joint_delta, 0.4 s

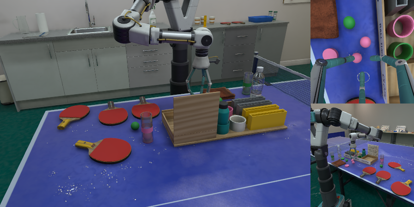R joints 53 52 -76 111 -117 84 -64, 394 -172 87, 0 0 -100, 54 -84 1, 49, tips 0 -31 200, 27 15 199, -27 15 199. Torso joints 453. Base. Camera 1212 -918 576, -78 45 -44, 52 85 -4

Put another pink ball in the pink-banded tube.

R469496487506467479542499t500500500i500500500m500500500 B500500500
